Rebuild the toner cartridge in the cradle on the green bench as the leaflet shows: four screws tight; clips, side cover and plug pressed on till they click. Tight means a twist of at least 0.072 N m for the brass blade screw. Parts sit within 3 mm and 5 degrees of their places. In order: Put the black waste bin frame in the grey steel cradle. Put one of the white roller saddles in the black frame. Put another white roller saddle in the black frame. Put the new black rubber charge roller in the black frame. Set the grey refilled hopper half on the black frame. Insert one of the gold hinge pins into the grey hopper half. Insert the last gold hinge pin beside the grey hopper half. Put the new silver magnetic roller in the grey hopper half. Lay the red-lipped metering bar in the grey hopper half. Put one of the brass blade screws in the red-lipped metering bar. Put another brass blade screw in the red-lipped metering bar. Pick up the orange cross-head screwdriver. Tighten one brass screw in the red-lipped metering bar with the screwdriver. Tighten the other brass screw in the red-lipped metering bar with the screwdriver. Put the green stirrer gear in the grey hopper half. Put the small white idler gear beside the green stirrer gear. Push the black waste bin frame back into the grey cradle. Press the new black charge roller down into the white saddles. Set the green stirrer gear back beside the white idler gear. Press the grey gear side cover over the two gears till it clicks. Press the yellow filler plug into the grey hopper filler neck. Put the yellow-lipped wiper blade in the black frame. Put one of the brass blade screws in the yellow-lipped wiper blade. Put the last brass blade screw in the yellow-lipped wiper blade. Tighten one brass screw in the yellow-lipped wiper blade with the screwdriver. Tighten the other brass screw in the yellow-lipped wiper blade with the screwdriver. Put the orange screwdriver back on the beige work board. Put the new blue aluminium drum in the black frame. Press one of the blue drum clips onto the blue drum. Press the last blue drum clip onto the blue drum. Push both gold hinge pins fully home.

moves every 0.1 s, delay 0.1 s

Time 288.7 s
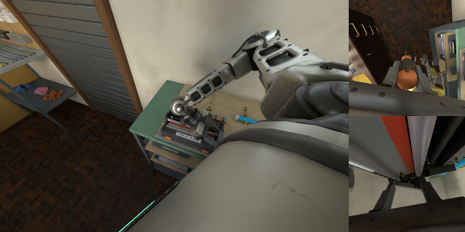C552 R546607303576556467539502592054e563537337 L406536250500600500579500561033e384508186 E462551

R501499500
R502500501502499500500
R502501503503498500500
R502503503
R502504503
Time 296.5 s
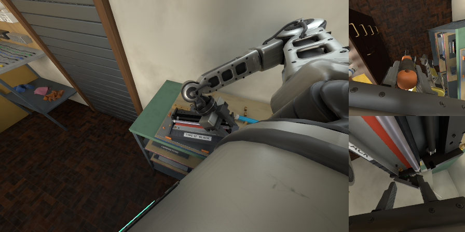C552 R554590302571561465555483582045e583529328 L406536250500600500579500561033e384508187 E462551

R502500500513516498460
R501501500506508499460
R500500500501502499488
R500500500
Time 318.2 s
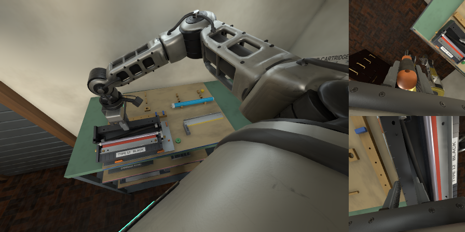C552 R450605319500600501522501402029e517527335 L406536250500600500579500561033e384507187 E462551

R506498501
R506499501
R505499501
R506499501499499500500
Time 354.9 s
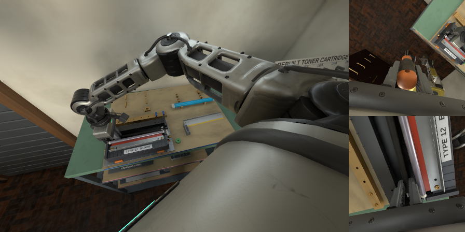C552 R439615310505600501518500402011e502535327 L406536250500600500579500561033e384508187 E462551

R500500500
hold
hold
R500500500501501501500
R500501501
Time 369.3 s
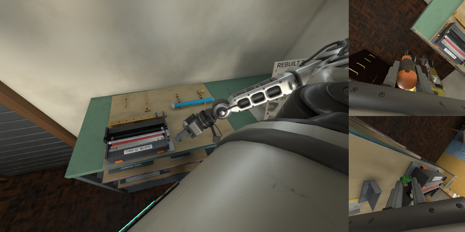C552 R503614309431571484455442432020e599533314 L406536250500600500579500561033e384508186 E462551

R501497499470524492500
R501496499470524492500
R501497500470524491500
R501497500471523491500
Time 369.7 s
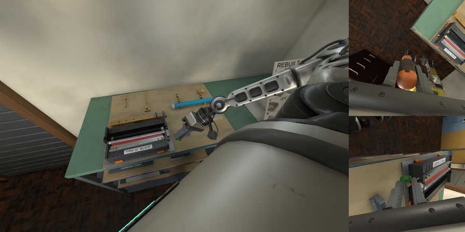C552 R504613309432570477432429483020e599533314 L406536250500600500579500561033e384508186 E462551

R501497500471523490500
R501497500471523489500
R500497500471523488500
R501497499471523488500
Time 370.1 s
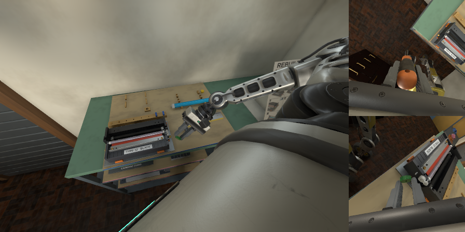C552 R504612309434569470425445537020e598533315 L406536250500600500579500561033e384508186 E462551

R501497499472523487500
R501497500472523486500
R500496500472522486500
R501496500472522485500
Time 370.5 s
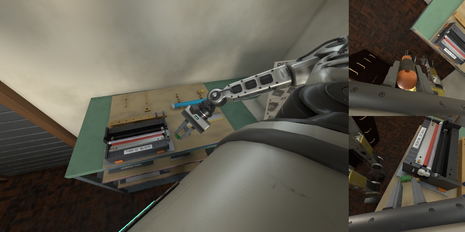C552 R504610309436568463438483577020e598533316 L406536250500600500579500561033e384508186 E462551

R501497500472522484500
R500498500473522485500
R496503499477518487500
R492509498482514490500
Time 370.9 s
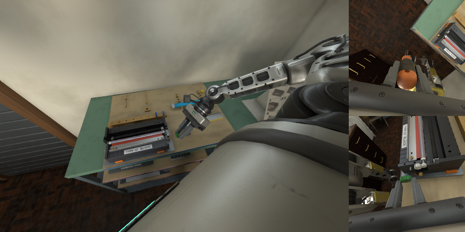C552 R504609309438565457467529590020e596533318 L406536250500600500579500561033e384508186 E462551

R490513497490508494500
R490514497
R493509498
hold
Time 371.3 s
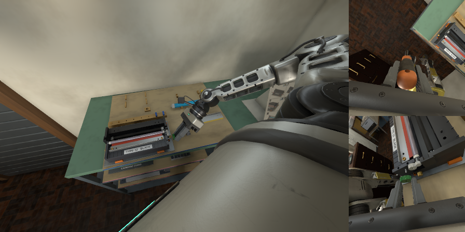C552 R500615308438564454478542588020e590536322 L406536250500600500579500561033e384508186 E462551

hold
hold
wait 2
R498500500
R496500500
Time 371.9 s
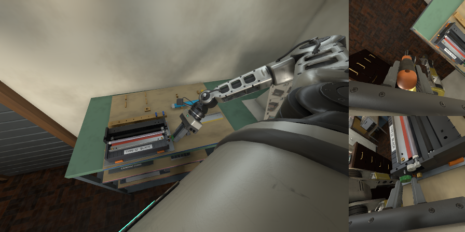C552 R500615308438564454478542588020e590536322 L406536250500600500579500561033e384508186 E462551

R494500499
R494499499
R494499498
R495500498
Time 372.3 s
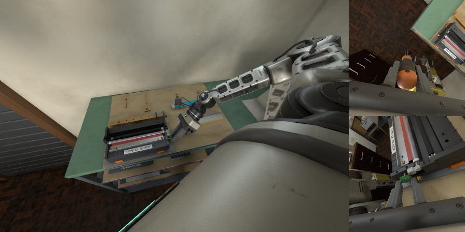C552 R498615307438564454478541588020e588536324 L406536250500600500579500561033e384508186 E462551

R495500498
R495500499
hold
hold
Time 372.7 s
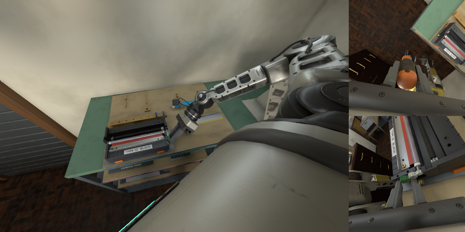C552 R496615307439564454478542588020e587536325 L406536250500600500579500561033e384508186 E462551

hold
hold
R500500500499500500510
R500500500499500500505
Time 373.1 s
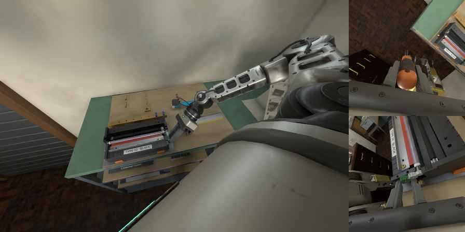C552 R496614307439564454478542588024e587536325 L406536250500600500579500561033e384508186 E462551

hold
hold
hold
hold
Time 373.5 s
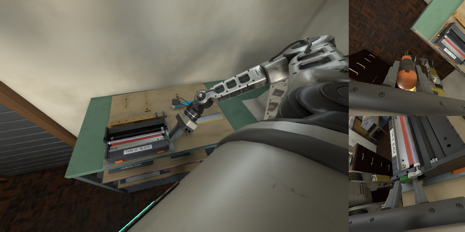C552 R496614307438564454478542588025e587536325 L406536250500600500579500561033e384508186 E462551

hold
R505495504501499500500
R511489508502497500500
R513489511506487500500
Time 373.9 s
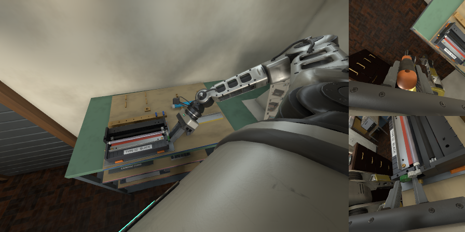C552 R498612309439565454476541588025e589535323 L406536250500600500579500561033e384508186 E462551

R512494511510476501487
R510498511512469502500
R510499511511465503500
R510500511509463504500
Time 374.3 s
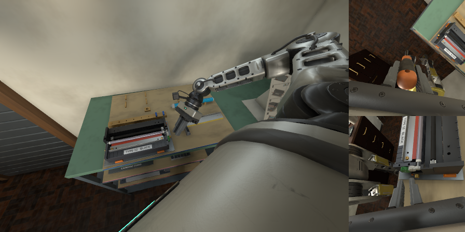C552 R503610313459571443440526576012e585535327 L406536250500600500579500561033e384508186 E462551

R510500512507463505500
R510500512506463505500
R510501512505463505500e472499514
R510501512503462506500e471499513
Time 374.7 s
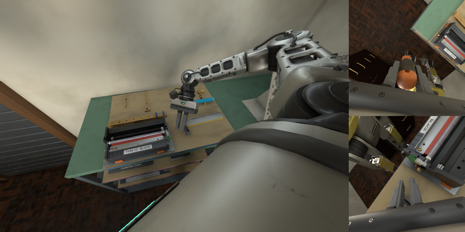C552 R507611318488575435407515534012e574535333 L406536250500600500579500561033e384508186 E462551

R510500513502463506500e472501511
R509500513500466505500e474500509
R508500511498470504500
R506500508498478503500
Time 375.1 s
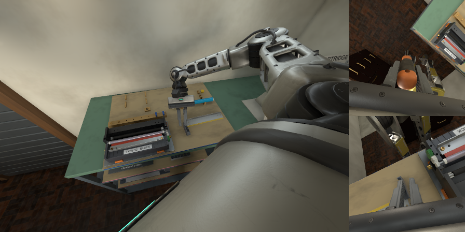C552 R511610324515575436401507485012e562535337 L406536250500600500579500561033e384508187 E462551

R504500505498485502500
R503500502
R501500500500498500500
hold
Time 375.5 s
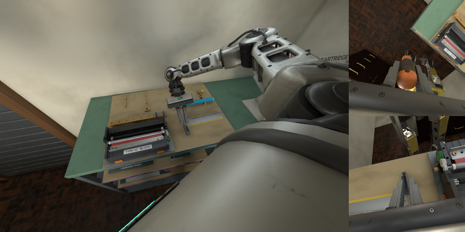C552 R512610325523574437404505471012e560536338 L406536250500600500579500561033e384508187 E462551

R500500500
R500501500
R501506498
R502511495500500501500
R503513494
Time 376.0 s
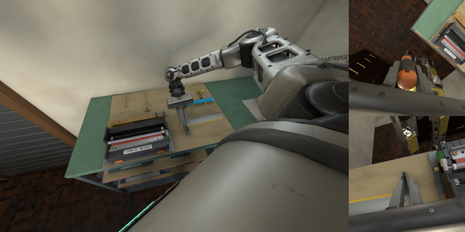C552 R512612324523574437404505471012e560536337 L406536250500600500579500561033e384508187 E462551

R503513495
R502511496
R501509497
hold
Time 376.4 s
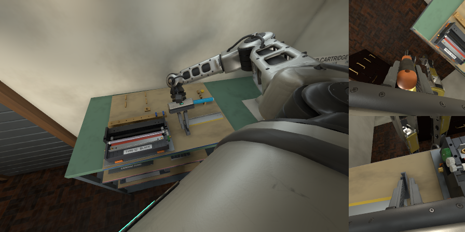C552 R513617322522575437404504471012e560538337 L406536250500600500579500561033e384508186 E462551

hold
hold
R500500500500500500487
hold
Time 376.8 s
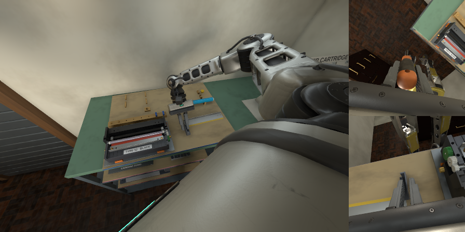C552 R514618322522575437404504471002e560539337 L406536250500600500579500561033e384508187 E462551

hold
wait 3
R500491500
R500483501500499501500
R503481504500496508500
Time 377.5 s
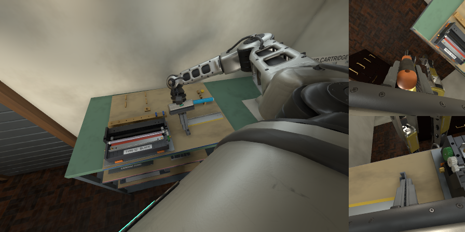C552 R514615322522575437404504471001e561537337 L406536250500600500579500561033e384508186 E462551

R508485509500492516500
R512492513501488524500
R514497516501485529500
R515499517503483531500
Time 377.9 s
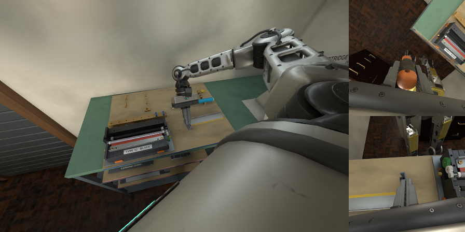C552 R517610326510580440411479458001e574535333 L406536250500600500579500561033e384508186 E462551

R515499518505482531500
R515499518508481530500
R514499519511481529500
R514499518512482528500
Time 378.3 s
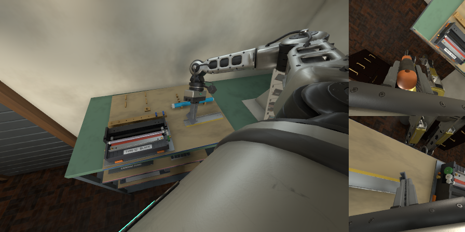C552 R524610334488584447443451435001e587534325 L406536250500600500579500561033e384508186 E462551

R514498518512482528500
R515498518512481528500
R515498518512481528500
R514497518514482528500
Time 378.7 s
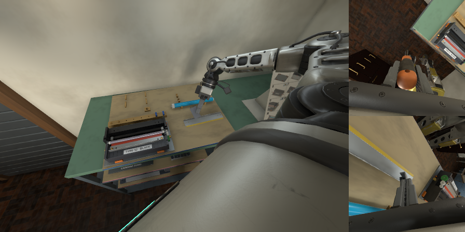C552 R530609342466583456485449415001e595533318 L406536250500600500579500561033e384508187 E462551

R514497518516482527500
R515497518519483526500
R515498518520484524500
R514504516520486522500
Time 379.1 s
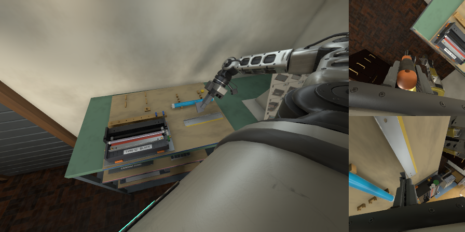C552 R536608350444575464524473407001e599532314 L406536250500600500579500561033e384508186 E462551

R512512514518488518500
R507517509511492511500
R502518503505496505500
R500512500
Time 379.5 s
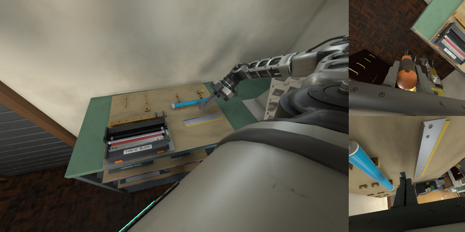C552 R540613355433568470540499408001e597534316 L406536250500600500579500561033e384508186 E462551

hold
hold
R500500500
hold
R500502500
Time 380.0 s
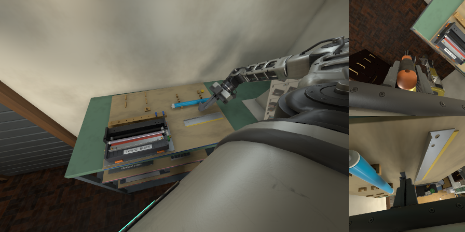C552 R540615355433568471541500409001e597534317 L406536250500600500579500561033e384508186 E462551

R500505500
R500506500
R500506499
R500506499
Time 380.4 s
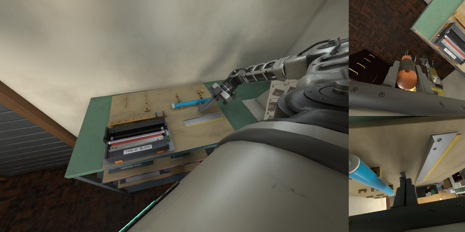C552 R540617355433568470541500409001e596535317 L406536250500600500579500561033e384508186 E462551

hold
hold
R500500500500500499512
hold
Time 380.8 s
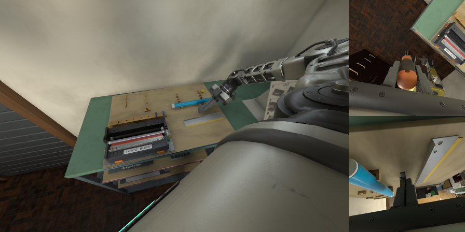C552 R540618354433568470541500409013e596535318 L406536250500600500579500561033e384508187 E462551

R500500501500500500500
hold
hold
R501499500
R506494502
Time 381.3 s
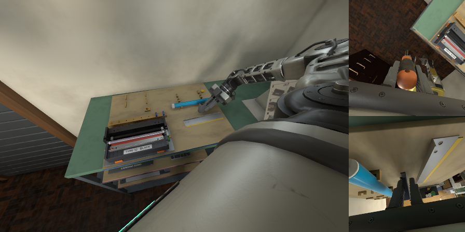C552 R540618355433568470541500409013e596535318 L406536250500600500579500561033e384508186 E462551

R511488505500500499500
R514480506503500492500
R511476505507500484518
R502478502511500475500
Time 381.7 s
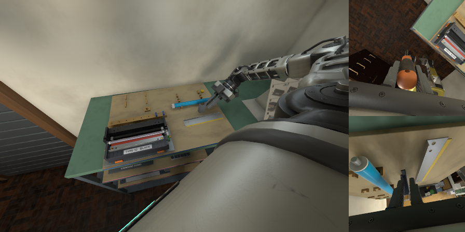C552 R545612357439574472541500409013e600531313 L406536250500600500579500561033e384508186 E462551

R492483499513500469500
R483488497514500467500
R479492496515500467500
R478497495515500467500
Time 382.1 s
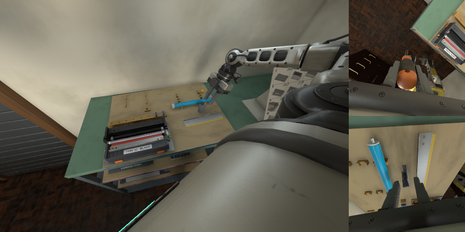C552 R540605356478597489541499409031e600530314 L406536250500600500579500561033e384508187 E462551

R479500494515500466500e464508536
R479502493516500466500e451508541
R479504493516500468500e441509540
R486510495514501471500
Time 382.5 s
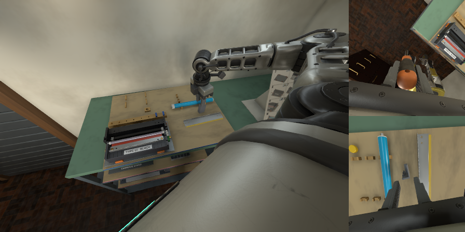C552 R531605353527596512541500409031e580534329 L406537250500600500579500561033e384508186 E462551

R493516497512501475500
R499518499509500481500
R502515500505500488500
R502509500502500494500
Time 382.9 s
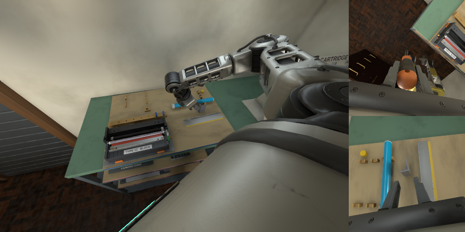C552 R528611352556579526541501409031e563540336 L406536250500600500579500561033e384508186 E462551

hold
hold
hold
R504506503
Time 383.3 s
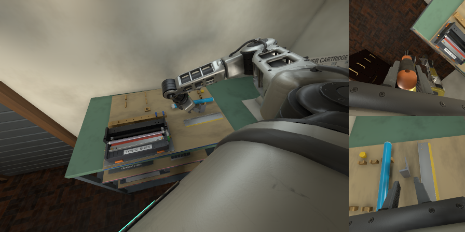C552 R529613352559577526541500409031e562541336 L406536250500600500579500561033e384508186 E462551

R508513504500501500500
R511516504
R510514504
R508511504
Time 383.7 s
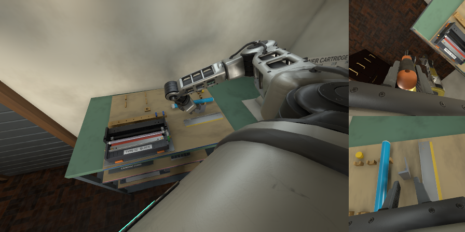C552 R532618353559577525540500408031e564543335 L406536250500600500579500561033e384508186 E462551

R506508503
hold
R501501500
R500500500
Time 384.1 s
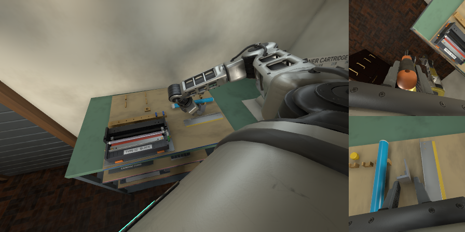C552 R534621354559577526540500408031e565543335 L406536250500600500579500561033e384508186 E462551

hold
R500500500500500500469
hold
R500500500
hold
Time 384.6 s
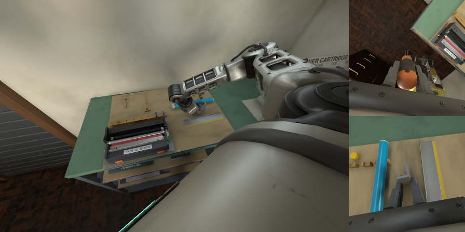C552 R534621354559577526540500408019e565543335 L406536250500600500579500561033e384508186 E462551

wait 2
R500491500
R499483499499499500500
R495479494493497500500
R491480488486494500500
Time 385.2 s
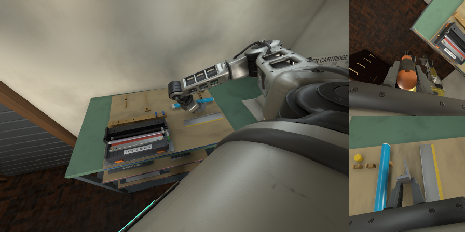C552 R533615353558578524542497409019e566541335 L406536250500600500579500561033e384508186 E462551

R486485482478491501500
R482490477473489502500
R480493474471487504500
R479492473472486506500
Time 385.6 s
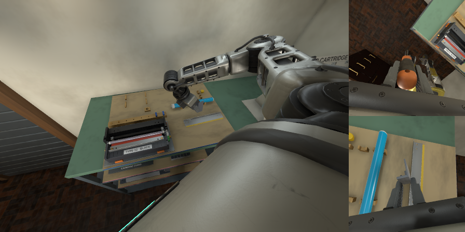C552 R526610344553585503556467424019e565539336 L406536250500600500579500561033e384508186 E462551

R479492473472486508500
R479492474473486510500
R479492474473486512500
R479491474473486513500
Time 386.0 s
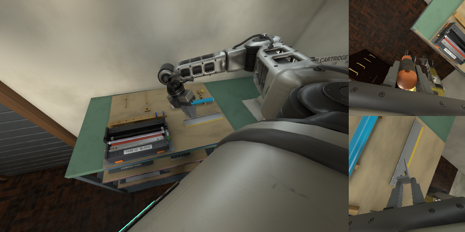C552 R517606333543588478575452455019e563539336 L406536250500600500579500561033e384508186 E462551

R479491474474486513500
R479490473474486513500
R479489473474486514500
R480489474475487515500e492505501
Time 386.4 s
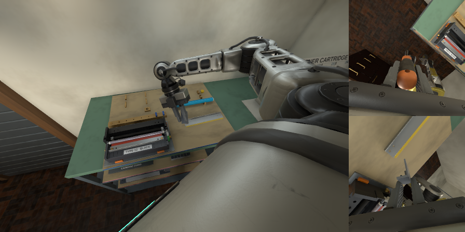C552 R508602321533582453590458491019e560542337 L406536250500600500579500561033e384508186 E462551

R480490474476488517500e492504501
R479490475478489520500e494507500
R479490477480490520500e497512498
R482493479482491519500e495513498
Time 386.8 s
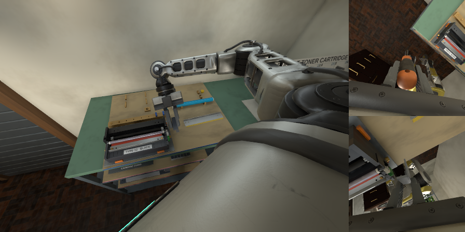C552 R499597310522570432597486517019e557545337 L406536250500600500579500561033e384508186 E462551

R486502485488494513500
R490510492494497506500
R494508497498499502500
hold
